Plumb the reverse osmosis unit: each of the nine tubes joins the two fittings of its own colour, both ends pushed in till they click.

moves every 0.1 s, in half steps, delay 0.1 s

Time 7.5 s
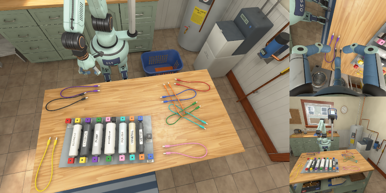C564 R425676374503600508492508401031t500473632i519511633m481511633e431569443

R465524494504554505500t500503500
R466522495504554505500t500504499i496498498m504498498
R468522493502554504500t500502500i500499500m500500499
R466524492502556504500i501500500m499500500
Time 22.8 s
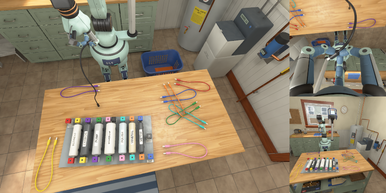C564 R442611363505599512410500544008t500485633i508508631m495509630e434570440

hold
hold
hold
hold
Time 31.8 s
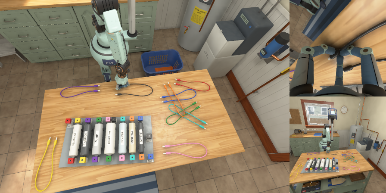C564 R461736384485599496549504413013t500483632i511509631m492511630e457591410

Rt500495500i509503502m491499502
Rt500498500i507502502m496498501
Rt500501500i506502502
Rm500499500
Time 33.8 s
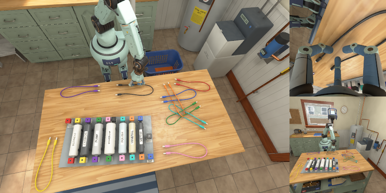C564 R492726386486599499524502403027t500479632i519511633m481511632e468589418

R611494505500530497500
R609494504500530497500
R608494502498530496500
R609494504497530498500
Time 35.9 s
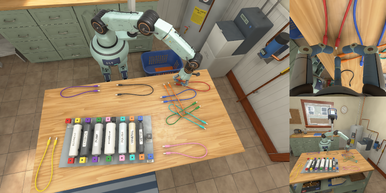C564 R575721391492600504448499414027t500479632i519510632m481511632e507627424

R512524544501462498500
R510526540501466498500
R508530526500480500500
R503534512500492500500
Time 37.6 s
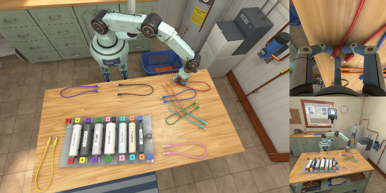C564 R577734401487599503474500403027t500479632i519510632m481511632e512634428

R500508500
R500506500
R500506500
R500506500
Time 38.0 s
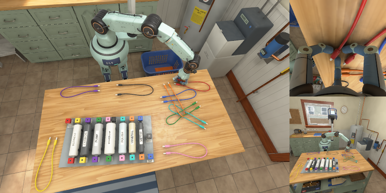C564 R577735401487599503474500403026t500479632i519510632m481511632e512635428

R500500500
Ri500501502
hold
hold
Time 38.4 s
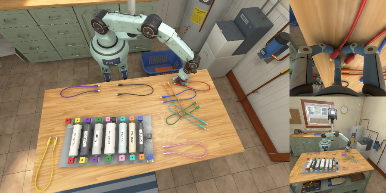C564 R577736401487599503474500403026t500479632i518510632m481511632e513635428

hold
hold
Rt500505500i496498501m504498500
Ri496498500
Ri496498500m504498500
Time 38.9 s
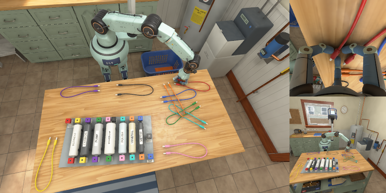C564 R577735401487599503474500403022t500481633i516510633m483510633e513635428

Rt500499500i496497500m499500500
Rt500498500i496498500m499500500
Rt500499500i500499500m501499500
Rt500506497i494497495m508495495
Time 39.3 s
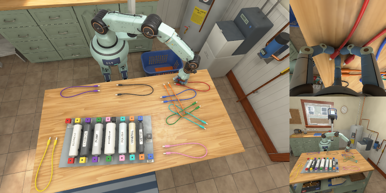C564 R577736401487599503474500403018t500481633i512507633m484509633e513635428

Rt500511493i488493490m514492490
Rt500514491i484491487m517490487
R500500500
Rt500513493i488491490m511490491
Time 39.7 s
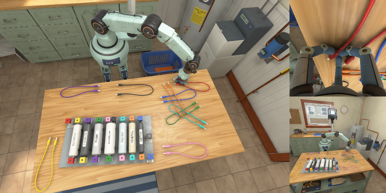C564 R577736401487599503474500403008t500484631i507507629m493508629e513635428

R500502500
Rt500512494i490492493m506491494
R500502500i490492492m507490493
Rt500513493
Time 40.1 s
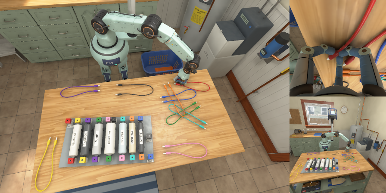C564 R577736401487599503474500403008t500484632i507506630m495509629e513635428

Ri489492491
R500502500
hold
R500500500
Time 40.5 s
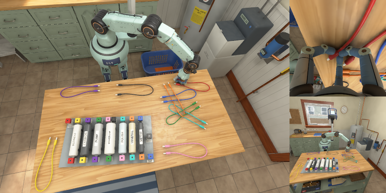C564 R577736401487599503474500403008t500485632i507507630m495509630e513635428

R500494500t500513492i488491490m508489491
R500488500
R500480500
R500474500
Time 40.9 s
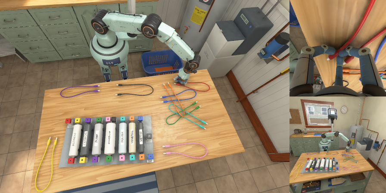C564 R577734401487599503474500403008t500485632i507507631m495509630e512634428

R500468500
R499468502
R500478500
hold
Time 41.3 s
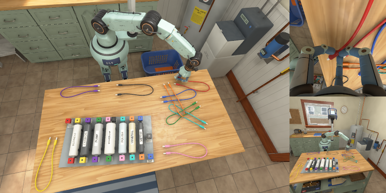C564 R577728401487599503474500403008t500485632i507507631m495509630e511630429

hold
R498496499501500498500
R493468490504504491500
R488434476509508482500
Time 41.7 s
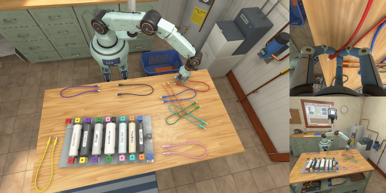C564 R577725400490599505473502404008t500485632i507507631m495509630e509627428

R481402466511512468500t500514492i487490489m509488491
R477380458511516461500t500515491i487490488m510488490
R473370455507518458500
R474374458504520458500i486489487
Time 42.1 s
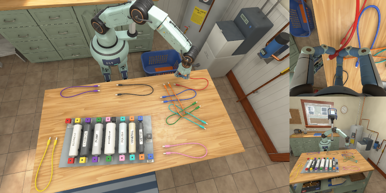C564 R573701392518598511466517408007t500485633i507507631m495509630e493604424

R475376459499520457500
R477374458495522456500t500514492i488490489m509488491
R477374458491522458500t500511493i491492492m506490493
R477376461490522460500
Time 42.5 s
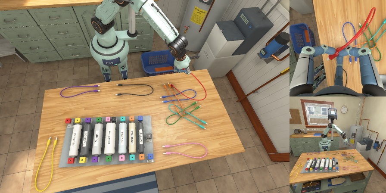C564 R569673382549587503458527413007t500485633i507507631m495509630e473586429

R477376461487522460500t500512493i490492492
R478376459484524461500
R478378459480524463500i490491491m507489492
R480374460479524465500t500514492i488490489m509489491
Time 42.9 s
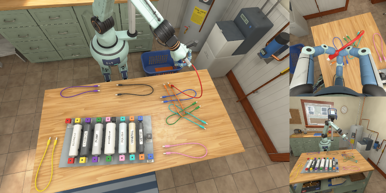C564 R565649374569571487453530417007t500485633i507507631m495509630e461577435

R480376460481526466500t500515490i486490487m510488489
R480374460479528467500t500516490i486489487m511487488
R480376460478528469500
R478374459480528470500
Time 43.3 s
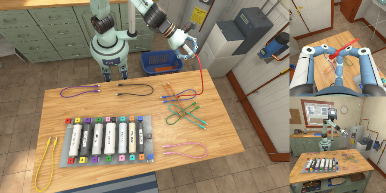C564 R561621365579548463445531423007t500485633i507507631m495510630e449571444

R467382458483530473500
R451388459483532475500
R423410460487536478500
R396440465491538481500
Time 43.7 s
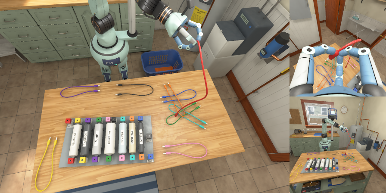C564 R549594354574525438433535435007t500485633i506507631m496510631e439568452

R377480474495540486500
R371516482499540492500
R370542488504540495500
R369554492504542498500
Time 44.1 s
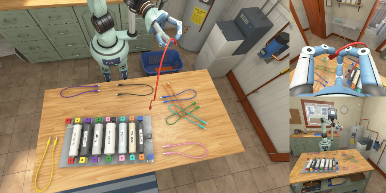C564 R525592349558519421422540452007t500485633i506507631m496510631e431566460

R369558492504544501500
R373558490508544503500
R373558490509546504500
R372558492511548506500
